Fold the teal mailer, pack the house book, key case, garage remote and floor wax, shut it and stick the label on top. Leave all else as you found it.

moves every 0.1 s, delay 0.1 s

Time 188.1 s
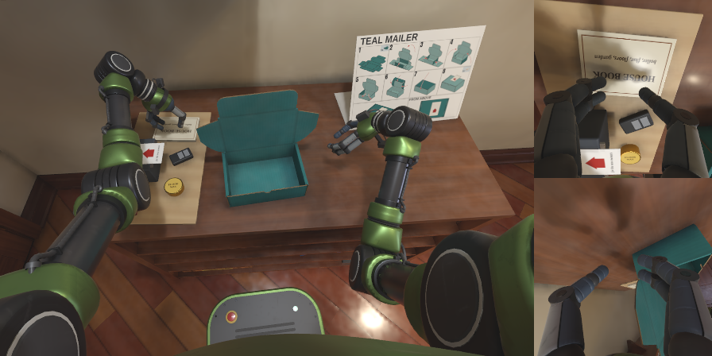C560 R553664375439578514463487408040t500471646i512528647m488528647e557652275 L418669401500600509600501495044t500530646i512470647m488469647e422620313

Lt500495500i500505500m500505500
Lt500495500i500505500m500505500
Lt500495500i500505500m500505500
Lt500495500i500505500m500505500
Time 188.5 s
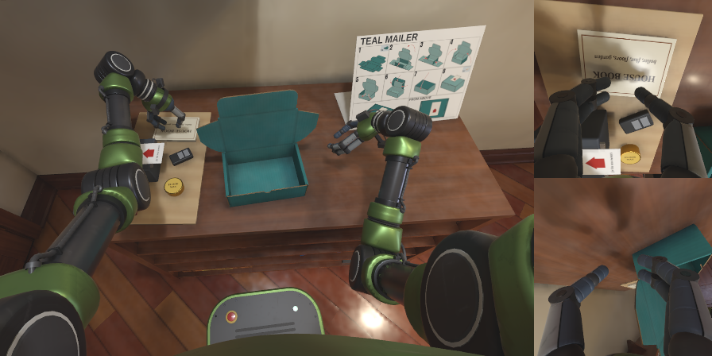C560 R553664375439578514463487408040t500471646i512528647m488528647e557652275 L418669401500600509600501495032t500524646i512476647m488475647e422620313

Lt500495500i500505500m500505500
Lt500495500i500505500m500505500
Lt500495500i500505500m500505500
Lt500495500i500505500m500505500
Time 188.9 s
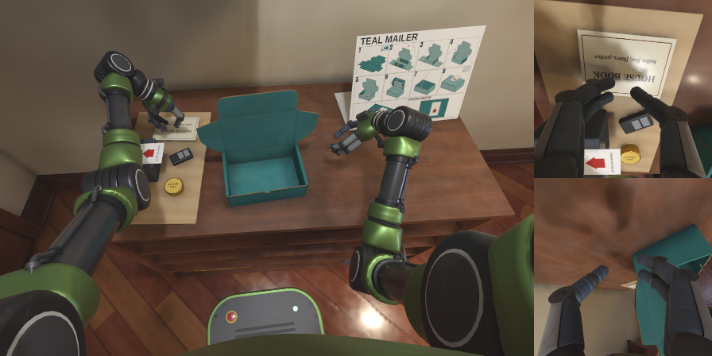C560 R553664375439578514463487408040t500471646i512528647m488528647e557652275 L418669401500600509600501495020t500518646i512482647m488481647e422620313

Lt500495500i500505500m500505500
Lt500495500i500505500m500505500
Lt500495500i500505500m500505500
Lt500495500i500505500m500505500
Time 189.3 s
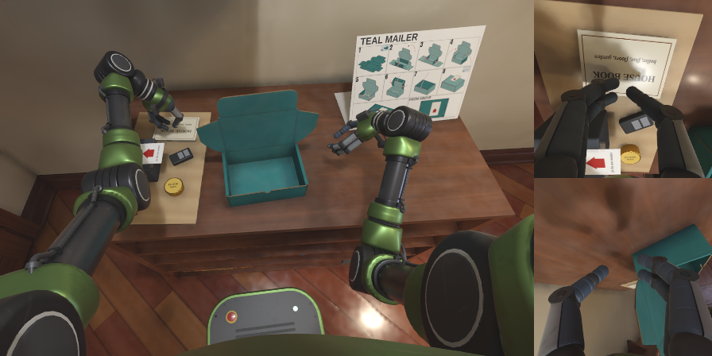C560 R553664375439578514463487408040t500471646i512528647m488528647e557652275 L418669401500600509600501495008t500512646i512487647m488486647e422620313

Lt500495500i500505500m500505500
Lt500510500i500492500m500493500
Lt500515500i500484500m500488500
Lt500521500i500478500m500482500
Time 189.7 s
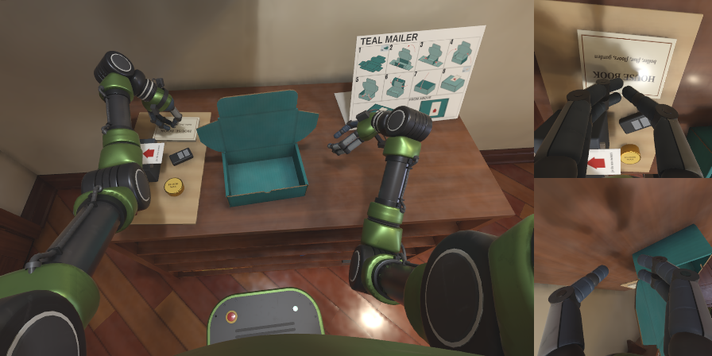C560 R553664375439578514463487408040t500471646i512528647m488528647e557652275 L418669401500600509600501495002t500509646i512491647m488490647e422620313

Lt500522500i500475500m500478500
Lt500527501i500472500m500473501
Lt500529501i500474501m500467500
Lt500531499i500472499m500469499
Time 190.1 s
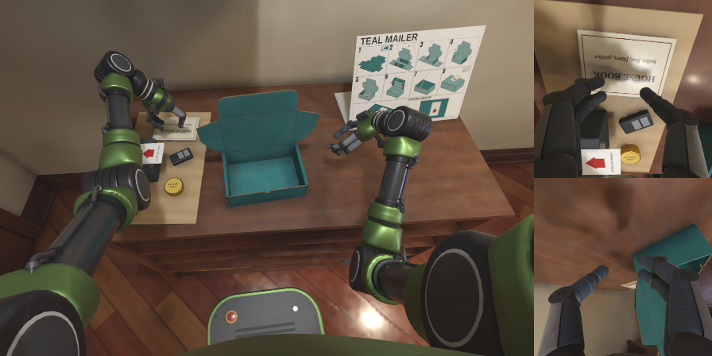C560 R553664375439578514463487408040t500471646i512528647m488528647e557652275 L418669401500600509600501495056t500537646i512462647m488465647e422620313

Lt500531497i500474499m500473498
Lt500530492i500474494m500474494
Lt500526488i500473488m500473488
Lt500524485i500473485m500469483
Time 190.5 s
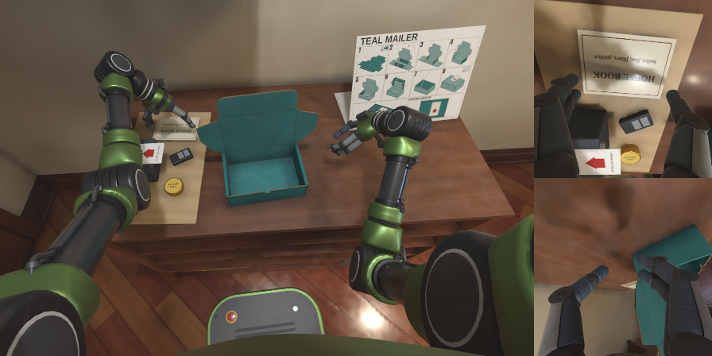C560 R553664375439578514463487408040t500471646i512528647m488528647e557652275 L418669401500600509600501495126t500580642i512425645m488424645e422620313

Lt500519487i500479488
R500502499 L500502499t500512491i500487491
R500508499e500508501 L500508499i500493495e500507501
R500516499e500517501 L500516499e500516501
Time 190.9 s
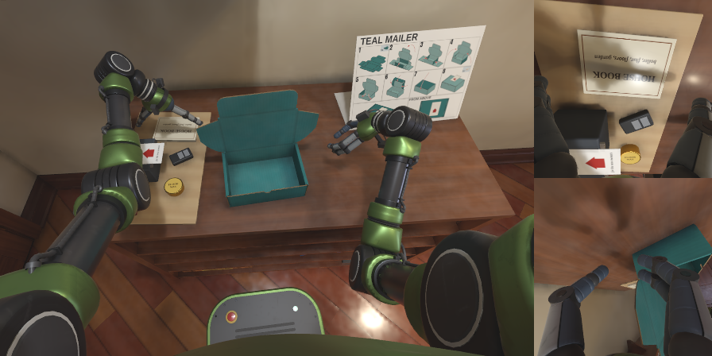C560 R553664375439578514463487408040t500471646i512528647m488528647e557652275 L418669401500600509600501495126t500602628i512401631m488398630e422620313

R500522499e500524502 L500521499m500500499e500523501
R500520500e500522502 L500520499e500521501
R500513500e500514502 L500513499e500513501
hold
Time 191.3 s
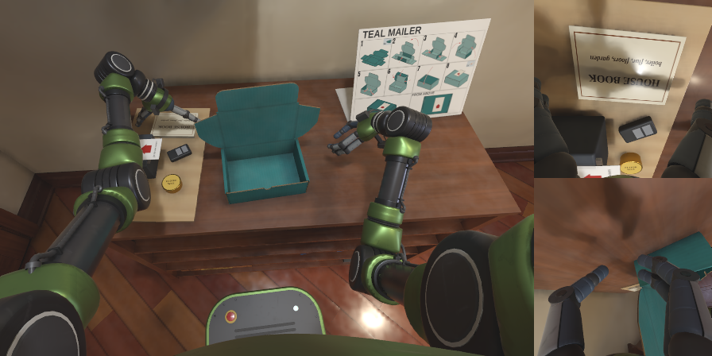C560 R553664375439578514463487408040t500471646i512528647m488528647e557652275 L418669401500600509600501495126t500603627i512397628m488398629e422620313

hold
hold
hold
R500500499 L500504503497500500500t500492505i500508505m500506504
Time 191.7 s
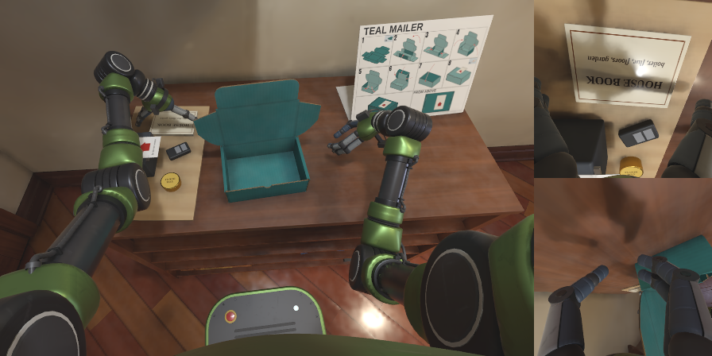C560 R553664375439578514463487408040t500471646i512528647m488528647e557652275 L418669401500600509600501495126t500603627i512397628m488399629e422620313

L501507506494499500500t500488509i500513508
L501509507493499501500t500490507m500506503
L501509505494499501500t500496503i500504502m500505503
L500508502496500501500t500498501i500502501m500505503
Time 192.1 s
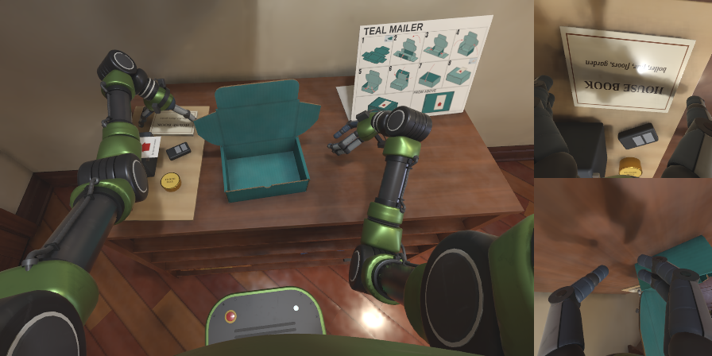C560 R553664375439578514463487408040t500471646i512528647m488528647e557652275 L419671402500600504600501496126t500593634i512408635m488405633e421615316

L500507500
hold
hold
hold
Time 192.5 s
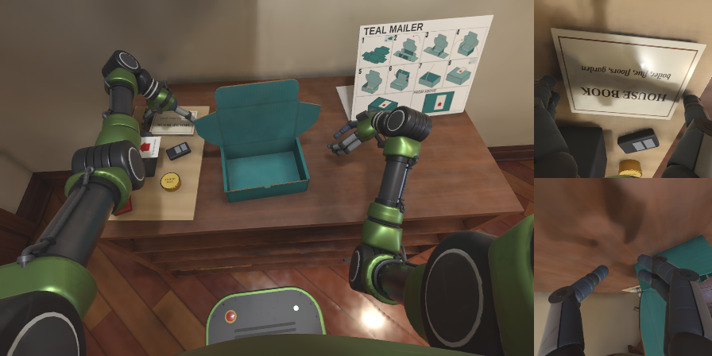C560 R553664375439578514463487408040t500471646i512528647m488528647e557652275 L418674403499600500600501496126t500591635i512410636m488409636e421610319

hold
Lt500495504i500505504m500505504
L500500499
Lt500494504i500505504m500506504
Lt500493504i500506504m500506504
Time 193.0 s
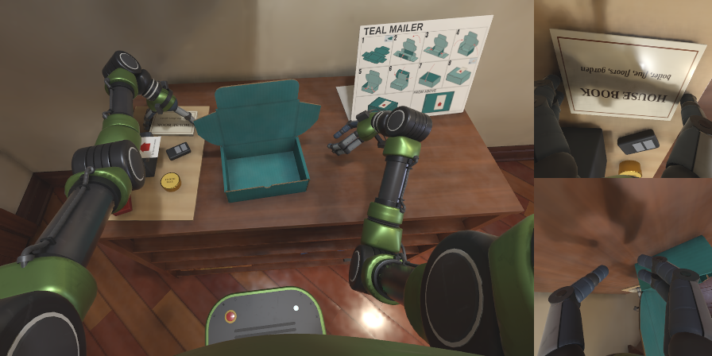C560 R553664375439578514463487408040t500471646i512528647m488528647e557652275 L419674403499600500600501496126t500588638i512414639m488413639e421610319

Lt500493504i500506504m500506504
Lt500499501i500506504m500505504
L500500498t500499501i500502501m500502501
Lt500491504i500507503m500507503
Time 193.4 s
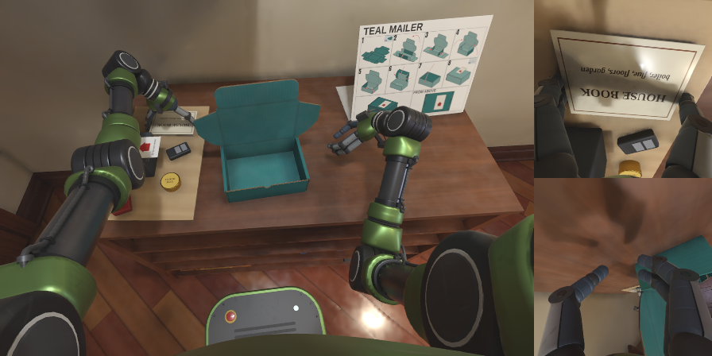C560 R553664375439578514463487408040t500471646i512528647m488528647e557652275 L418674403499600500600501496126t500586639i512417642m488417642e421610320

Lt500481508i500513505m500513505
Lt500474509i500518506m500518506
Li500518506
Li500519507m500518507
hold
Lm500519507
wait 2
L500500498
L500499498
L500497498
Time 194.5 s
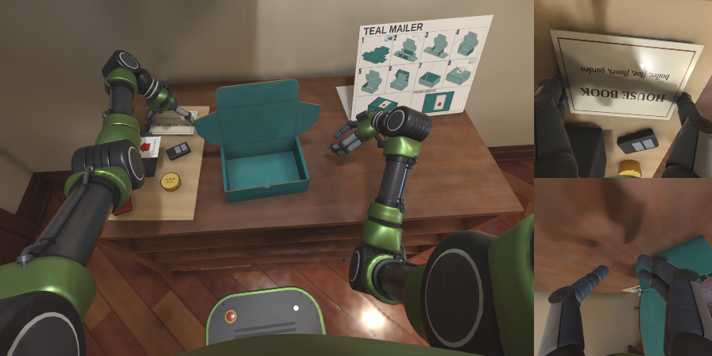C560 R553664375439578514463487408040t500471646i512528647m488528647e557652275 L419674403499600500600501496126t500583640i512419642m488419643e421610320

L500495498
L500493498
L500490499
L500489499
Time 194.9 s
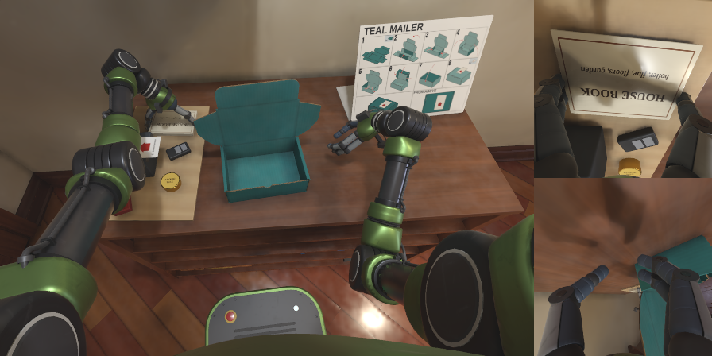C560 R553664375439578514463487408040t500471646i512528647m488528647e557652275 L419673403499600500600501496126t500583640i512419642m488419643e421610319

L500487499
L500486499
L500487498
L500490498
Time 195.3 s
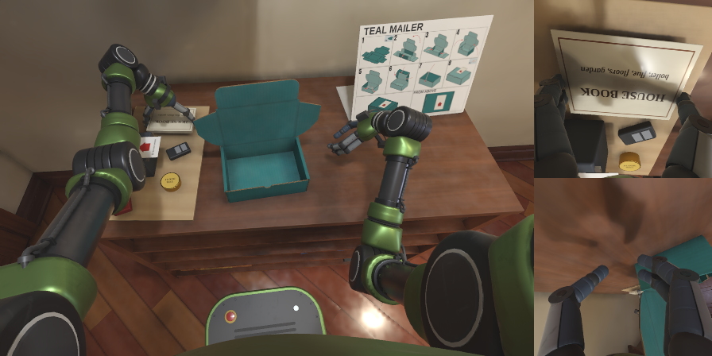C560 R553664375439578514463487408040t500471646i512528647m488528647e557652275 L419669403499600500600501496126t500583640i512419642m488419643e421611319

hold
hold
hold
L502485497
L503473494501500500500
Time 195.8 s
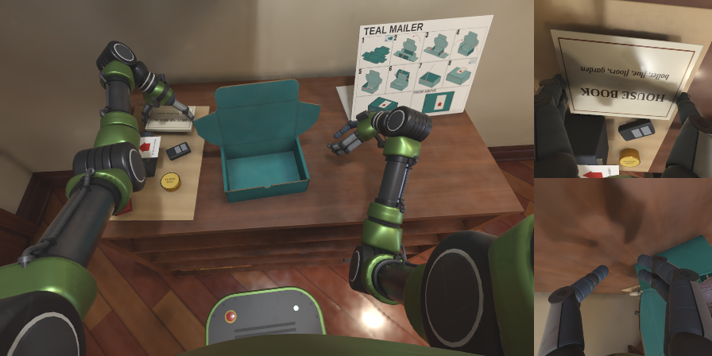C560 R553664375439578514463487408040t500471646i512528647m488528647e557652275 L419668403499600500600501496126t500583640i512419642m488419643e421611319

L505463491504500501500
L506462486509500502500
L507465479514499503500
L508470470518498504500
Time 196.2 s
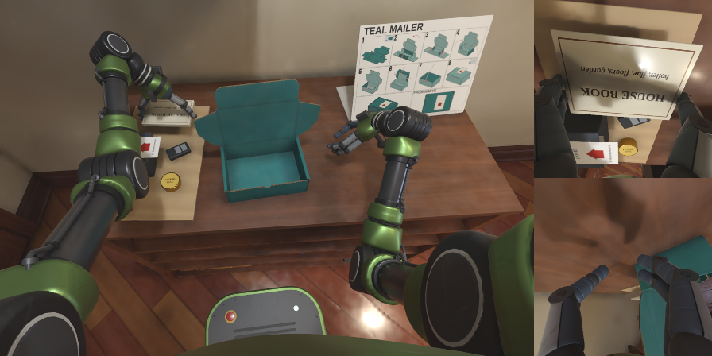C560 R553664375439578514463487408040t500471646i512528647m488528647e557652275 L420658401498600504600502496126t500583640i512419642m488419643e422616316

L510477459520498505500
L511482451521498505500
L512486444519497504500
L512489441516497503500
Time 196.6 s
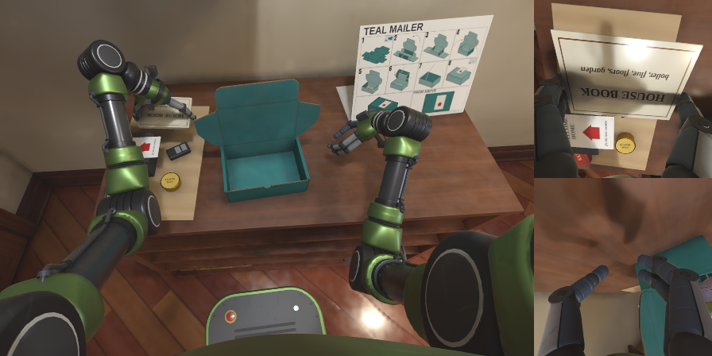C560 R553664375439578514463487408040t500471646i512528647m488528647e557652275 L422650390493596526600508499126t500583640i512419642m488419643e426633300

L512492441513497502500
L511495441510497502500
L510498441508497502500
L510499441507497502500
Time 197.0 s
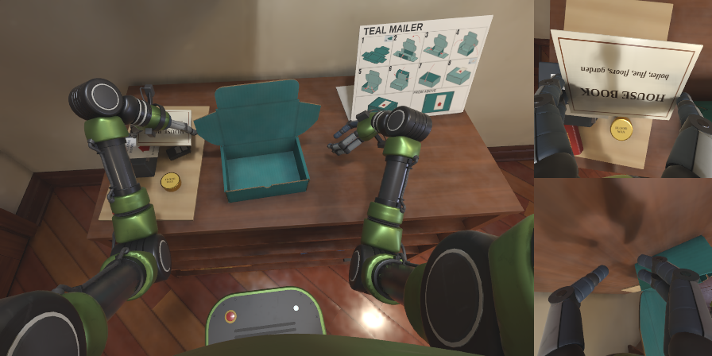C560 R553664375439578514463487408040t500471646i512528647m488528647e557652276 L426647371489590542599510504126t500583640i512419642m488419643e430647280

L510500442505498501500
L511500444503498500500
L517501451500498498500
L524501461498498496500
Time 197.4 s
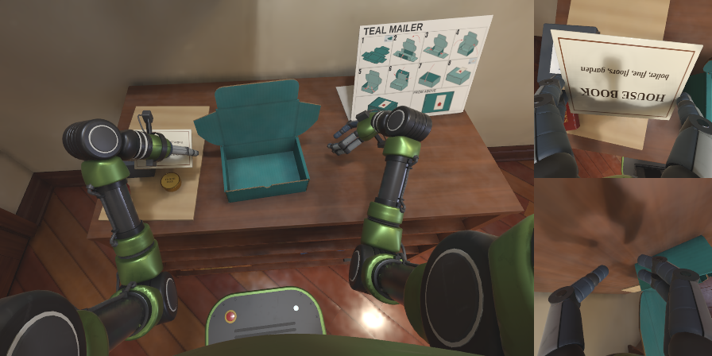C560 R553664375439578514463487408040t500471646i512528647m488528647e557652276 L429647352486587547599511508126t500583640i512419642m488419643e434653262

L535501475494499494500
L544501488491499492500
L552501499488499491500
L557501505485499490500
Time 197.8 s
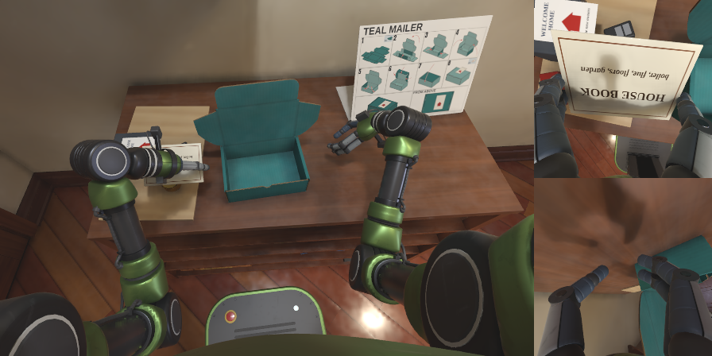C560 R553664376439578514463487408040t500471646i512528647m488528647e557652276 L438647342490590543599506509126t500583640i512419642m488419643e437655255

L560501508484498491500
L561501508483498493500
L560502509483498495500
L559502509483499496500
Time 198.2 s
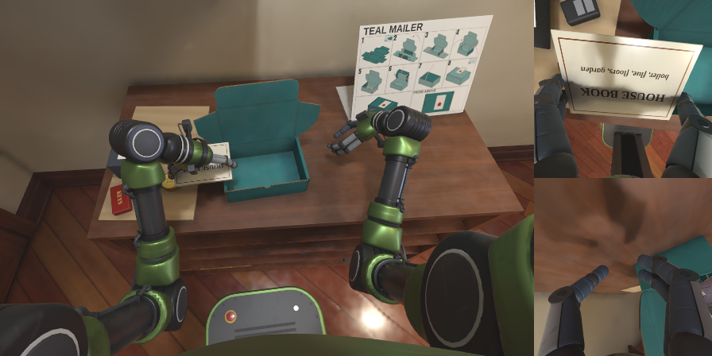C560 R553664375439578514463487408040t500471646i512528647m488528647e557652276 L458648343498597526599499511126t500583640i512419642m488419643e440653264

L557504510484499498500
L555505511486499499500
L553508512490499500500
L550510512493500500500
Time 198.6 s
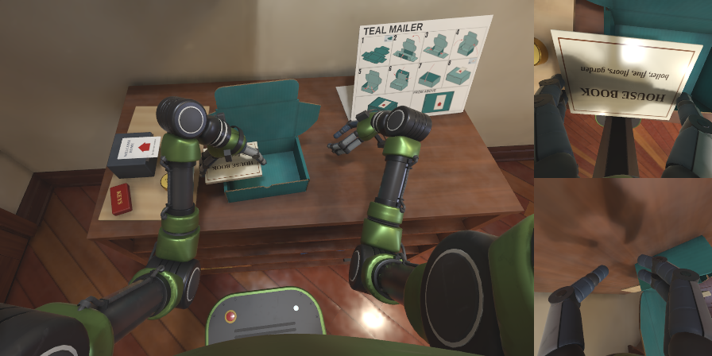C560 R553664375439578514463487408040t500471646i512528647m488528647e557652276 L477650346500600507599500513126t500583640i512419642m488419643e446649275

L543514510496500500500
L535519509
L524526506
L514532504
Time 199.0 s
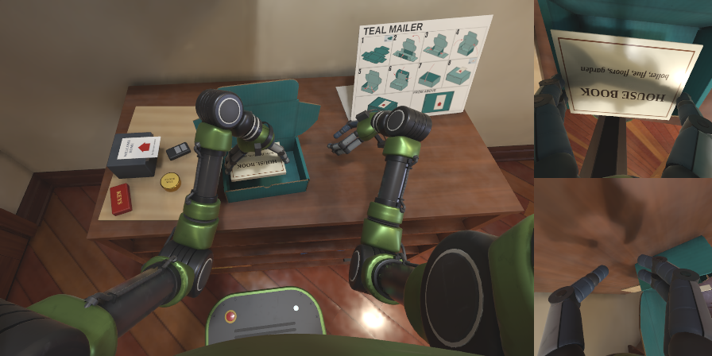C560 R553664375439578514463487408040t500471646i512528647m488528647e557652276 L492654349499600500599501513126t500583640i512419642m488419643e452647279

L507535502
L502535502
L500531501
L499527500
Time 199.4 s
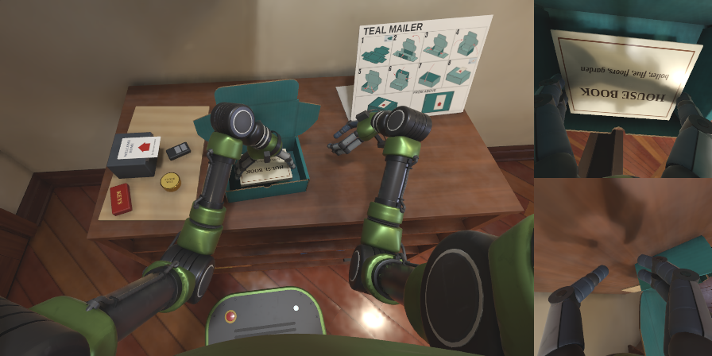C560 R553664375439578514463487408040t500471646i512528647m488528647e557652276 L497667351499600500599501513126t500583640i512419642m488419643e452648275

L499521499
L499516499
L499510499
hold
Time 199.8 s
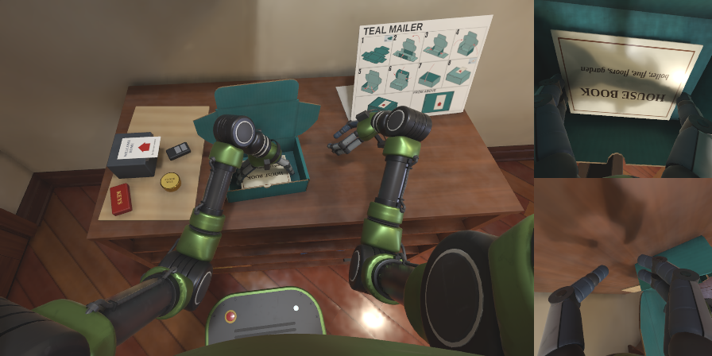C560 R553664375439578514463487408040t500471646i512528647m488528647e557652276 L496674351499600500599501513126t500583640i512419642m488419643e451649273

hold
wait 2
Lt500489505i500510504m500509504
Lt500499500i500500501m500500501
Lt500501499i500498499m500499499
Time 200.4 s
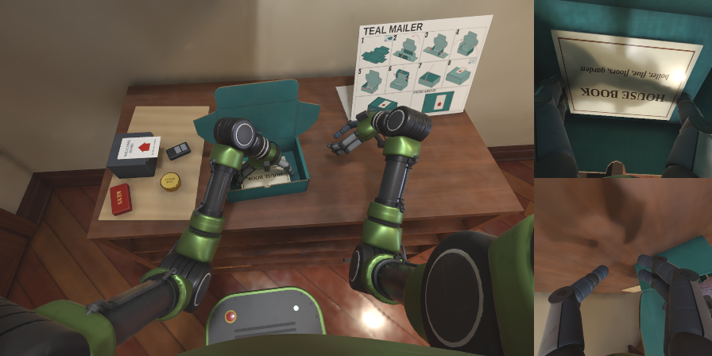C560 R553664375439578514463487408040t500471646i512528647m488528647e557652276 L496675351499600500599501513126t500583640i512418642m488418642e451649273

Lt500503498i500498498m500498498
Lt500504497i500497497m500497497
Lt500507495i500492494m500491493
Lm500493495
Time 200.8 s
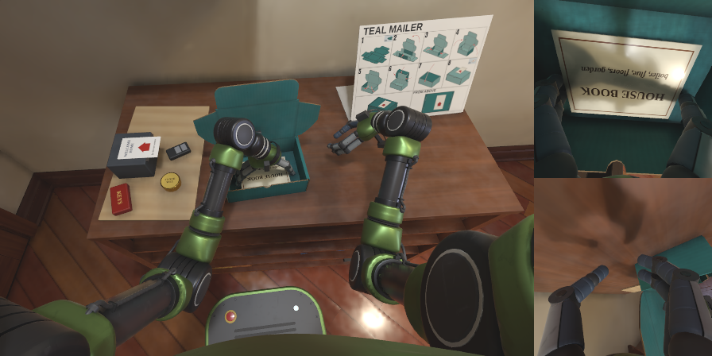C560 R553664375439578514463487408040t500471646i512528647m488528647e557652276 L496675351499600500599501513126t500587637i512415640m488415640e451649273

Lt500503498
L499495498t500501500
L500487496t500501500
L500483495
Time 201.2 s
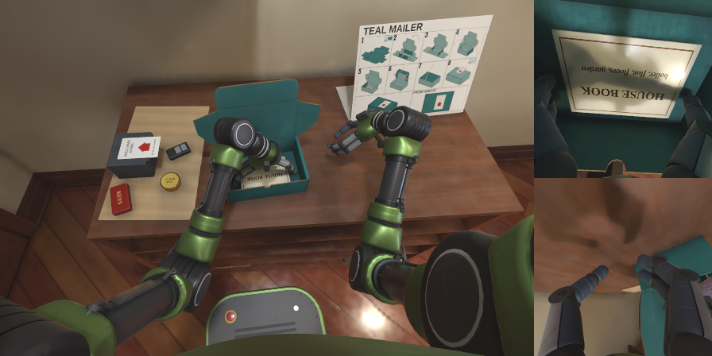C560 R553664375439578514463487408040t500471646i512528647m488528647e557652276 L496674351499600500599501513126t500591635i512409636m488409636e451649273

hold
hold
hold
hold
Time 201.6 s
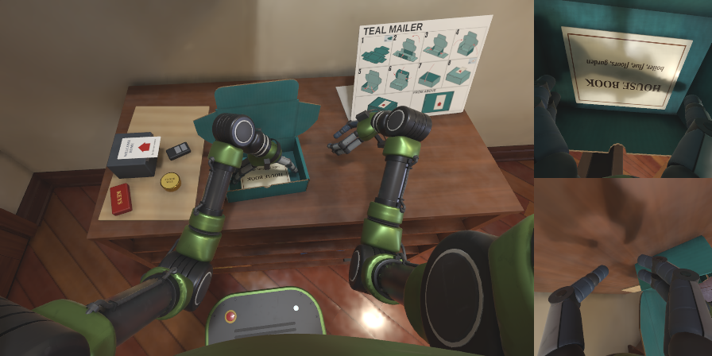C560 R553664375439578514463487408040t500471646i512528647m488528647e557652276 L496671350499600500599501513126t500592634i512409636m488409636e451649273

hold
R499496499 L499496499
R499492499e500493501 L499492499e501493502
R499486499e500487501 L500486499e501486501
R500480499e500479500 L500480499e500479501
R500475499e500475501 L500475499e501475501
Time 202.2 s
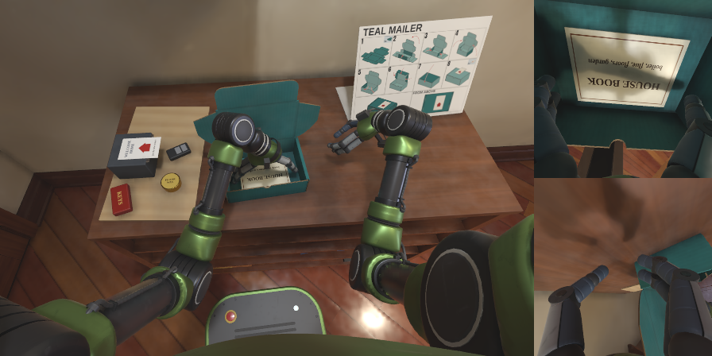C560 R553663375439578514463487408040t500471646i512528647m488528647e557652276 L496670350499600500599501513126t500592634i512409636m488409636e451649273

R500469499e501473502 L499470499e501472502
R499466499e501472503 L499466499e501471503
R499467499e501472502 L499467499e501471503
R499470499e500472501 L499470499e501472502
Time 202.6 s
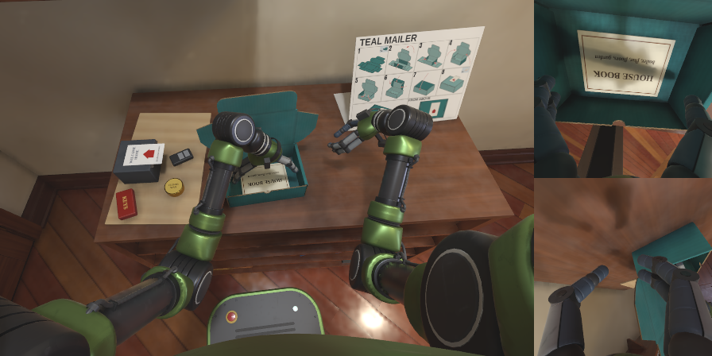C560 R553662375439578514463487408040t500471646i512528647m488528647e557651276 L497669350499600500599501513126t500592634i512409636m488409636e452648274

R499472499e500472501 L499472499e500472501
R499472499e500472501 L499472499e500472501
R499471499e500472501 L499471499e501472501
R500472499e500472501 L500473499e500472501
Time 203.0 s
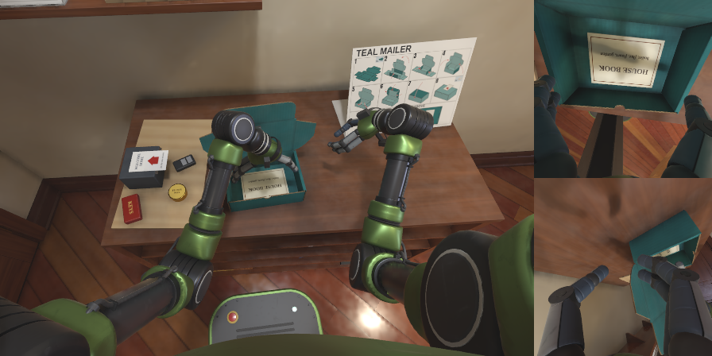C560 R553662375439578514463487408040t500471646i512528647m488528647e557652276 L496669350499600500599501513126t500592634i512409636m488409636e452649274

R500471499e500472501 L500472499e501472501
R500472499e500472500 L500473499e500472501
R499472499e500472501 L499472499e500472501
R499471499e500472501 L499471499e500472501
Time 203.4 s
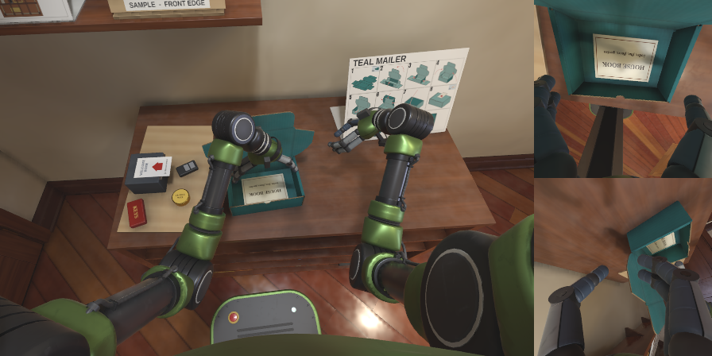C560 R553662375439578514463487408040t500471646i512528647m488528647e557652276 L497669350499600500599501513126t500592634i512409636m488409636e452649274

R499472498e500472500 L499472499e500472501
R499472499e500472500 L499472499e500472501
R499471499e500472501 L499471499e501472501
R499471499e500472501 L499472499e500472501
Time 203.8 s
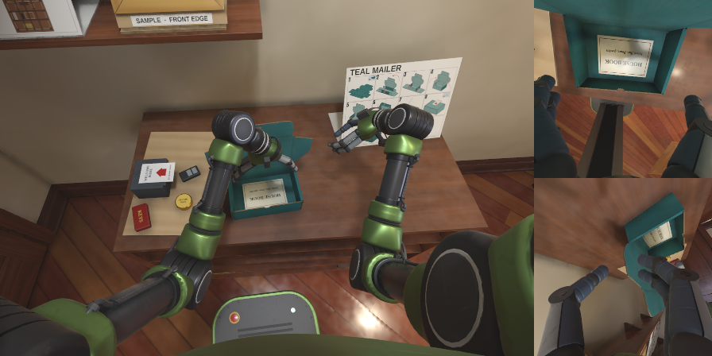C560 R553662375439578514463487408040t500471646i512528647m488528647e557652276 L497669350499600500599501513126t500592634i512409636m488409636e452649274

R499471499e500472501 L499471499e501472501
R499472499e500472501 L500472499e501472501
R500473499e500472500 L500473499e500472501
R500472499e500472501 L500472499e500472501
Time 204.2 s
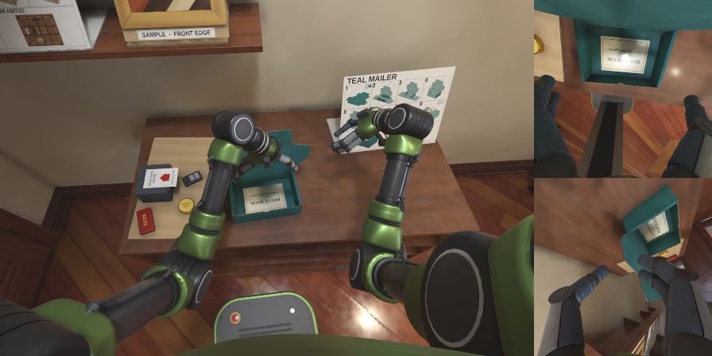C560 R553662375439578514463487408040t500471646i512528647m488528647e557651276 L497669350499600500599501513126t500592634i512409636m488409636e452648274

R500472498e500472501 L499473499e500472501
R499474498e500473500 L499475498e500473500
R499479499e499475498 L499480498e499475499
R499486499e499481499 L499486498e500482499
